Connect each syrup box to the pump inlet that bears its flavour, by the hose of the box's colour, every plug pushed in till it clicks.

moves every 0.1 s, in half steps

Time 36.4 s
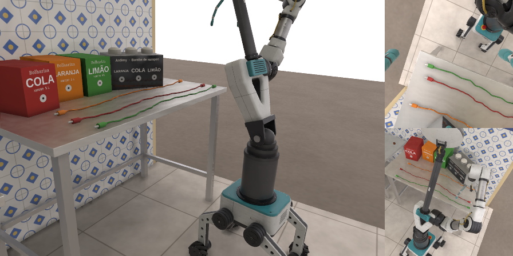C519 R546495671500600500437500422175t500404700i583548700m417548700e625464660

R501498496
B500502500
B498509499
B497518497
B495527496
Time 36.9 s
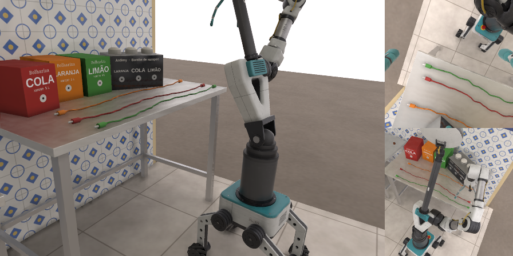C519 R544495668499600499436499423175t500404700i583548700m417548700e623463656

B494535495
R495496491 B493542494
B492548493
B490554493
B490559492
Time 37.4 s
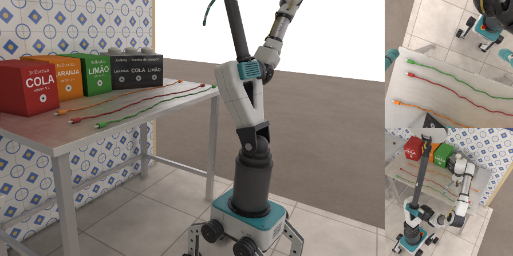C519 R533495645500600500435500424175t500404700i583548700m417548700e612463633

B489563491
B489565491
B489567491
B489568490
B488567490
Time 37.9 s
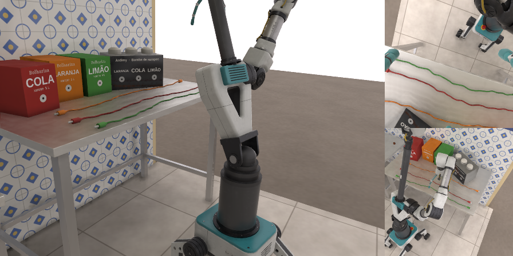C519 R517495614500600500432500427175t500404700i583548700m417548700e597463600

B489565491
B489562492
B490558492
B491553493
B492547493
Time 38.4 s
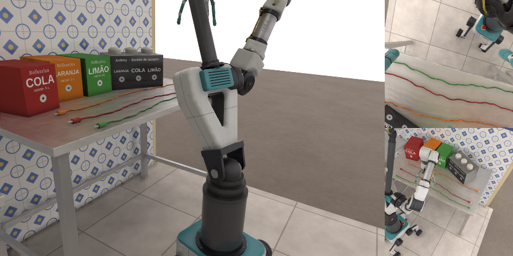C519 R502495587500600500430500429175t500404700i583548700m417548700e582464571

B493540494
B494532496
B496524497
B498515498
B499507499
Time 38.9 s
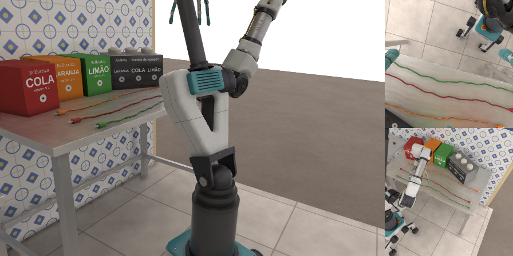C519 R495495576500600500429500430175t500404700i583548700m417548700e574464557

hold
hold
hold
hold
hold
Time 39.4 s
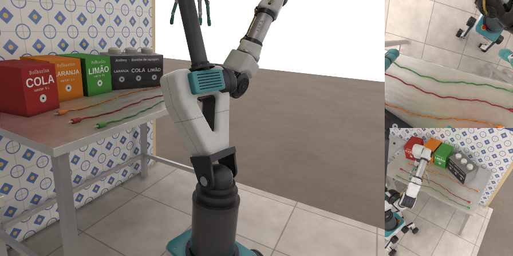C519 R496495577500600500429500430175t500404700i583548700m417548700e574464556

hold
hold
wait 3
R499500496
Re504494505
R499500498e508488506
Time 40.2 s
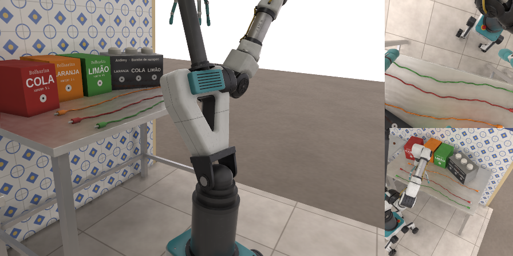C519 R496496576500600500429500430175t500404700i583548700m417548700e574463556

Re510480505
Re512476504
Re514472504
Re514468504
Re516462503
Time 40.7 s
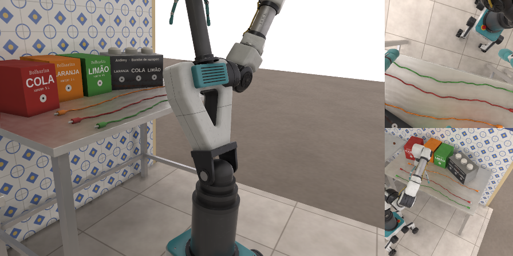C519 R496495576500600500429500430175t500404700i583548700m417548700e576457555

Re516458503
R499500496e518456503
Re516456503
Re516456503
Re514456504
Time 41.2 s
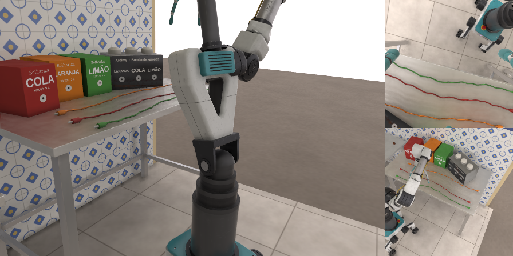C519 R496496576500600500429500430175t500404700i583548700m417548700e579447555

Re514456504
Re514456504
Re512456504
Re512456504
R501496497e513456506
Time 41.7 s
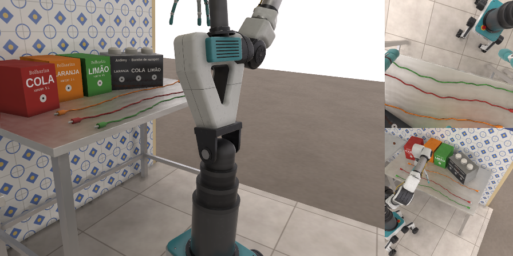C519 R496496576500600500429500430175t500404700i583548700m417548700e581437554

Re511458507
R501496496e509462508
Re508470506
Re506476506
hold
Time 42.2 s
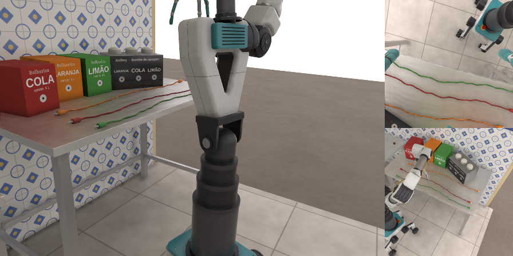C519 R496496576500600500429500430175t500404700i583548700m417548700e583428555

Re506488504
hold
hold
hold
hold
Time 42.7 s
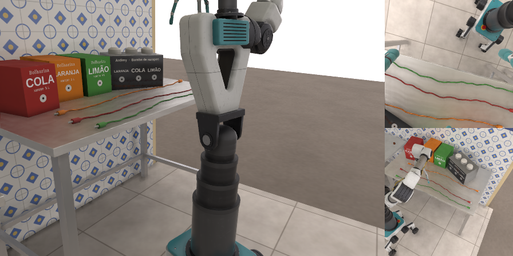C519 R496496576500600500429500430175t500404700i583548700m417548700e583426555

R487494492t500502500i498499500m502499500e495506516
R477494489t500508500i493496500m507496500e486510528
R477496489t500512500i490494500m510494500e488510527
Rt500511500i490495500m510495500
Rt500511500i491495500m509495500
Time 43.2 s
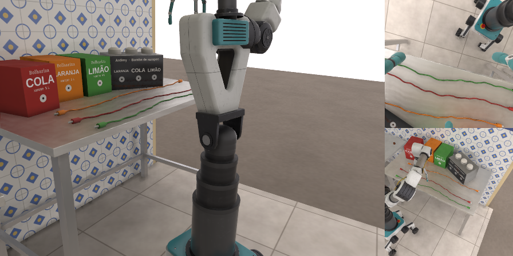C519 R493495575500600500429500430158t500415700i574543700m426543700e580427558

Rt500511500i491495500m509495500
Rt500511500i491494500m509494500
Rt500511500i491494500m509494500
Rt500511500i491494500m510494500
Rt500511500i490495500m510495500
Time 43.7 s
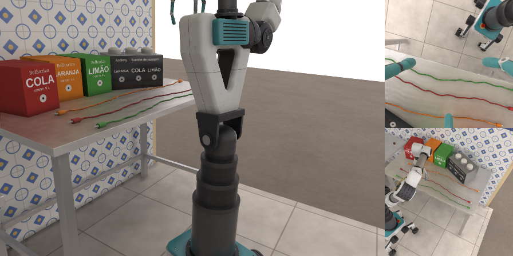C519 R492495575500600500429500430120t500435700i558533700m442533700e580427558

R500496494t500511500i490495500m510495500
R500494494t500511500i490495500m510494500
Rt500511500i490494500m510494500
Rt500512500i490494500m510494500
Rt500512500i490494500m510494500
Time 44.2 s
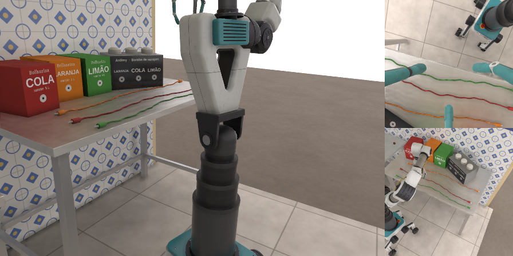C519 R493495575500600500429500430083t500453700i542524700m458524700e581427558

Rt500512500i490494500m510494500
Rt500512500i490494500m511494500
Rt500513500i489494500m511494500
Rt500513500i489494500m511494500
R501496497t500506500i489494500m511494500
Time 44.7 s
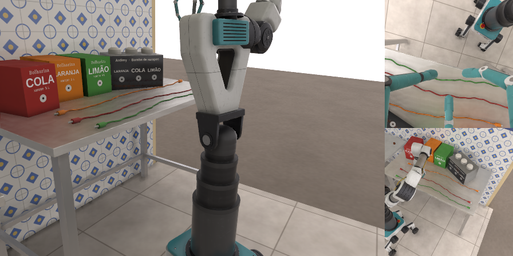C519 R493495575500600500429500430043t500474700i525515700m475514700e581427558

R503496503499500504500t500506500i495497500m505497500
R507494508500498506500i495497500m504497500
R510492516499498509500t500506498i495497498m505497498
R513488521497496511500t500501500i498499500m502499500e535522509
R515488527499496515500t500499500e543528509
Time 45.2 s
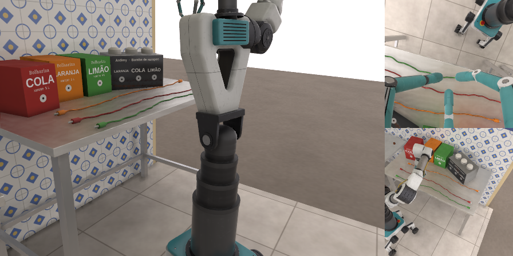C519 R494494578495600499430496429024t500482699i516510699m484509699e584429560

R520488533497496518500e550536511
R523488539498494520500e556544515
R525488542498492524500e561552520
R528490545498492526500e564560521
R529494549499490528500e565568523
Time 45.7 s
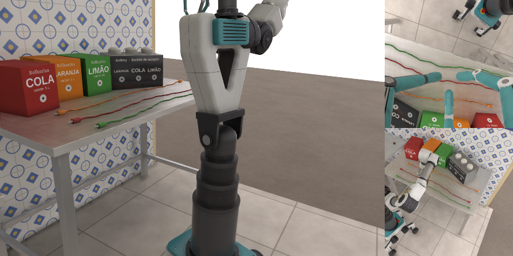C519 R497492587479598496435483426027t500480699i518510700m483510700e596438562

R530498553499488530500e563578525
R529502554500488532500e563588530
R527508554499486534500e561598532
R523514556501484534500e554604535
R517520558501482535500e546610537
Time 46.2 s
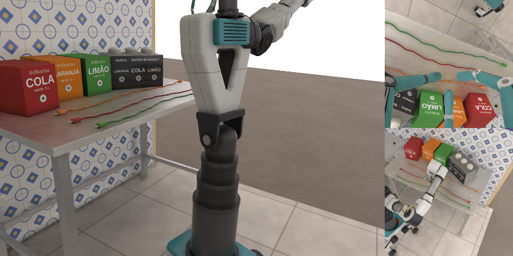C519 R502492599456590492449468420027t500480699i518510700m483510700e610457568

R508526554502480537500e537618540
R496532552504478539500e527624544
R487540549506474538500e516632547
R470544544506472538500
R456546538508470537500
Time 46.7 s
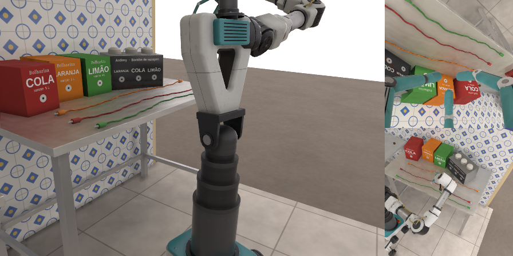C519 R500499610435574484475458413027t500480699i518510700m483510700e615483577

R439548531509470539500e468636561
R420546520511468539500e453634560
R402544510513466540500
R383538497517462539500e417612560
R370534482519462538500e406602555
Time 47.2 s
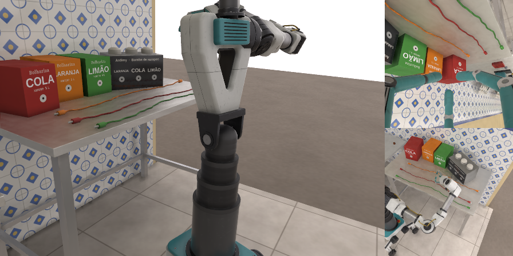C519 R482509614421554470510463407027t500480699i518510700m483510700e603512591

R358528467521460537500e389588554
R347524452523458537500e376572552
R337522434526456533500e366558547
R329522418528452533500e356544542
R325524400529450530500e348528536
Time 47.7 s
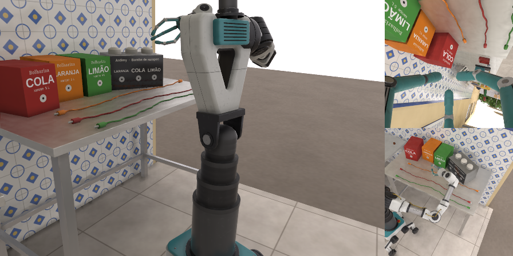C519 R448514603422540451548487413027t500480699i518510700m483510700e575527602

R326532383530448528500e341512528
R329538367534448527500e340496520
R338544356539446523500e341480511
R351548350543446521500e343464502
R365552349544448519500e348450492
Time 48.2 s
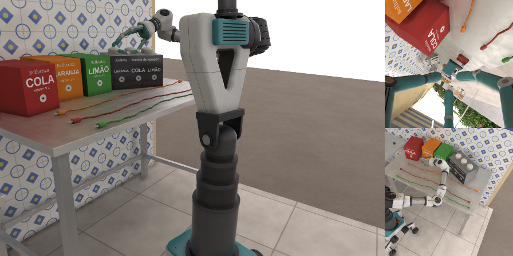C519 R413523574439542433578518441027t500480699i518510700m483510700e538525607

R381556352546448518500e357440483
R398560359550450517500e365432476
R413564371552450516500e375426468
R426566386552452516500e384424461
R437564401551454514500e392422454
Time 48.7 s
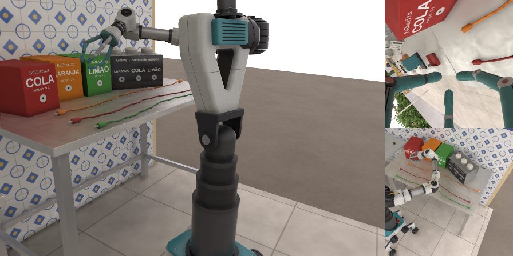C519 R391538544460561431589543487027t500480699i518510700m483510700e508510601

R449564418553456514500e403424450
R457562434553458512500e415424446
R463556451550460511500e427426444
R468550467547462509500e432432443
R472544480545466508500e441436444
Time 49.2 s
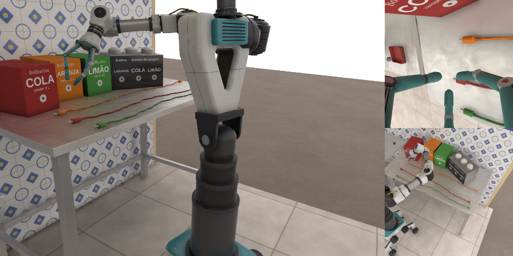C519 R382553532474581447582547532027t500480699i518510700m483510700e489494589

R478538491544468506500e448446446
R480532498540472506500e458448449
R482526504536474507500e464458455
R484520508531478504500e469464458
R486514509528482503500e475470462
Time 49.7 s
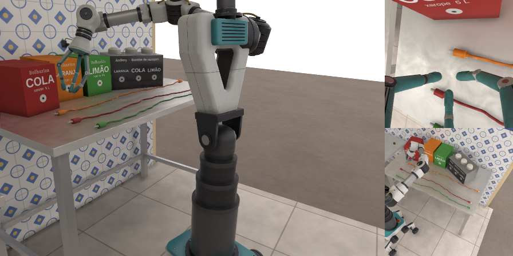C519 R378561533480592467570537561027t500480699i518510700m483510700e479483578

R488508508524484502500e478476467
R492504507518488503500e485480475
R495502504513492502500
R497500503
hold
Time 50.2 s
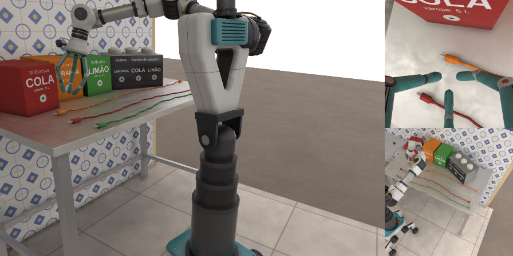C519 R376563536481596478564530571027t500480699i518510700m483510700e476478573

hold
hold
hold
R500514506488494508500
R497530516476488516500
R496544525467486522500
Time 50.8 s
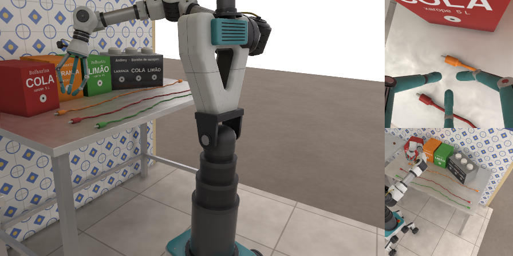C519 R376565536477593472560536571027t500480699i518510700m483510700e479482577

R496546527466486524500
R496546525466484524500
R494546525465484527500
R493548523465484527500
R491552518466486524500
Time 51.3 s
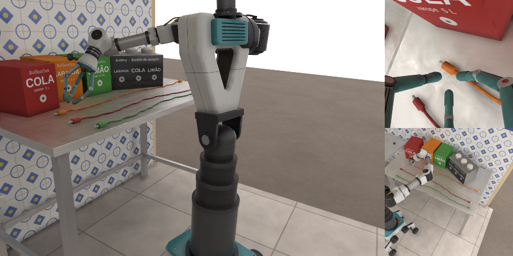C519 R374574541467577446543564564027t500480699i518510700m483510700e487506588

R485554501472488522500
R481556481476490516500
R480548471485494511500
R484536472
R492520482
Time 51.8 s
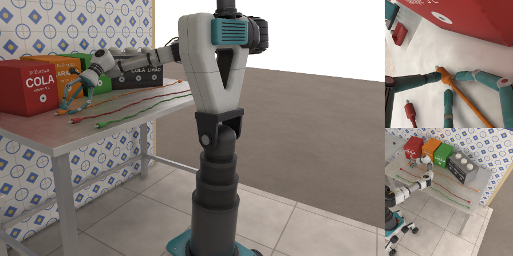C519 R370584538463563432530578555025t500480699i517508699m483508699e486524585

hold
Rm498504501
R500508494t500505500i496501501m504501501
hold
Rt500499500i496501501
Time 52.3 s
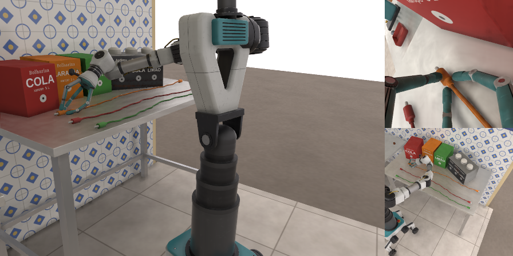C519 R369585537463563432530578555018t500482700i513505699m487504699e486525585

Rt500499500i496501501m505501501
Ri495500501m505500501
Rm505500501
R501490496t500505499i496501499m504501499
R501466496t500510497i491498496m509498496
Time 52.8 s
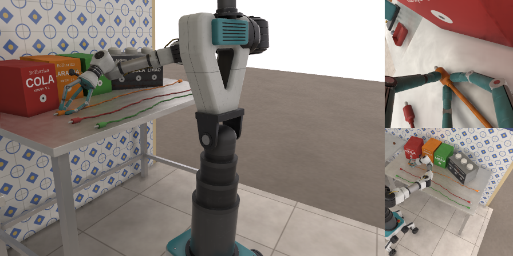C519 R370585537463563432530578555015t500480700i511503700m490503700e486525585

R501440496t500511497i488496495m511496495e501464510
R501420497i487492494m513492494e502454512
R501432496t500506498i485492493m514492493e501458508
R501458497
Rm514493494
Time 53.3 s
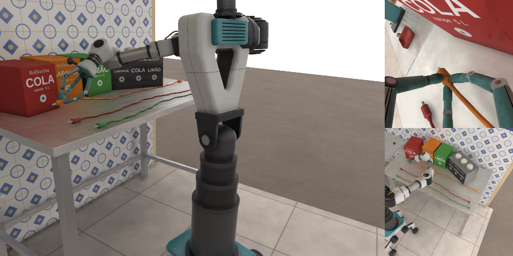C519 R369573536463563432530577555011t500484698i509503699m491503699e486517587

Ri486494494
Rm514494494
hold
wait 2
R504496501496514508500
R509492503490526514500
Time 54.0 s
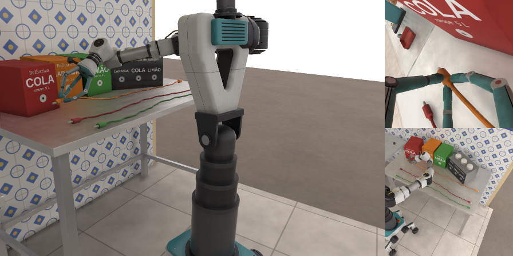C519 R369572537461562432531578554011t500484698i509503699m491503699e488517588

R516490503487536519500
R518488504485538520500
R516488503486538522500i485494494m515495494
R515488501486538522500
R513490502485540520500
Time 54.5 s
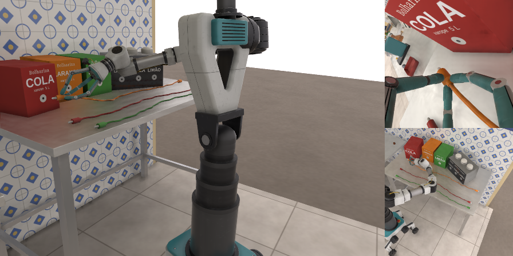C519 R371569539435548441531587537011t500485698i509503699m491503699e506524598

R513488502485540520500
R513490502487540517500i486495494
R513490500489542516500
R512490498490542514500
R511488496489542512500
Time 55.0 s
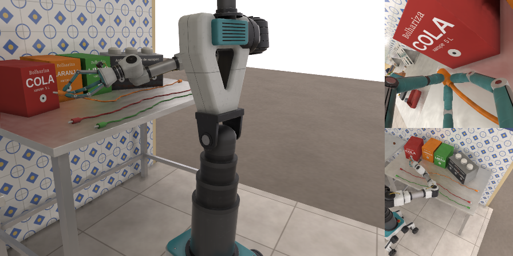C519 R372567541414534461529594519011t500485698i510503699m491504699e515524602

R512488498490544508500t500505499i484495494e480424504
R513490500491546505500e465420497
R511492503494546500500t500508498i486494495m513494495e456424489
R510494505495546497500e450436483
R508494504496546493500
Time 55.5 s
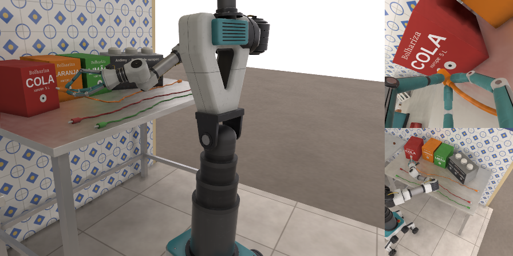C519 R374564543405529489529596503010t500485698i510503699m491504699e508508601

R507496502496546489500
R507496502497546484500
R508496504496544482500
R505496509496544482500
R503496516498544482500
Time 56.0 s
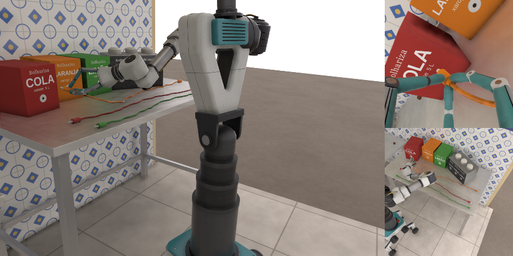C519 R376564547410539519537592488010t500486698i510503699m492504699e496499594

R501500529497544480500
R501502546497542480500
R496508575497536484500
R491512600498528488500e508488504
R488516616497518492500e525496517
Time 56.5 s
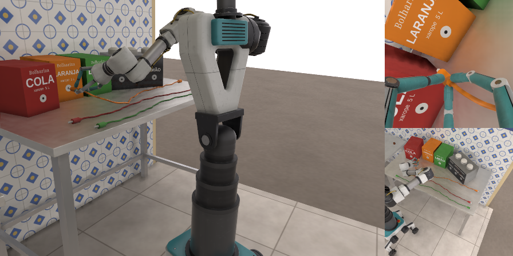C519 R376567561424550541544586475010t500486698i510503699m491504699e490494590

R482518611499512496500
R474520587
R467520560
R474512530
hold
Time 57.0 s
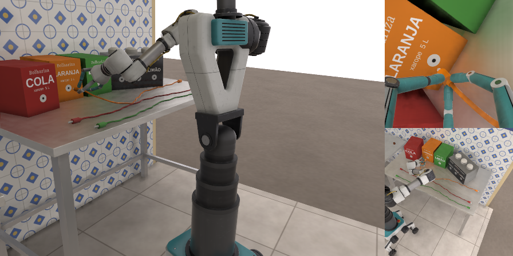C519 R371571580427552545544585472010t500486698i510503699m491504699e493496592

hold
R499498496
hold
hold
hold
R491494505499502498500
